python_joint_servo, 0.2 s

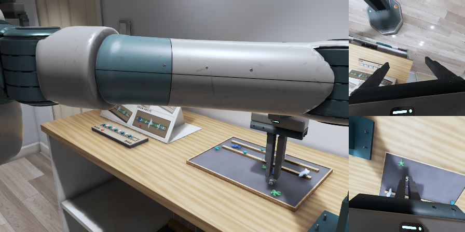R joints 88 88 -99 106 -93 79 -145, 445 -596 39, 0 0 -100, 30 95 0, 10. L joints 114 54 -90 115 -69 101 -117, 502 284 303, 0 0 -100, 0 100 0, 128. Torso joints 706. Base. Camera -302 -592 456, 88 32 -34, 34 -94 -1
right.servo_j([1.538, 1.536, -1.734, 1.844, -1.626, 1.379, -2.527])
right.gripper.move(0.010)
left.servo_j([1.996, 0.936, -1.576, 2.008, -1.196, 1.765, -2.033])
left.gripper.move(0.128)
torso.move(0.706)
base.move(0.000, 0.000, 0.000)

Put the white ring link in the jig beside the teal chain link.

right.servo_j([1.533, 1.535, -1.736, 1.842, -1.627, 1.373, -2.536])
right.gripper.move(0.014)
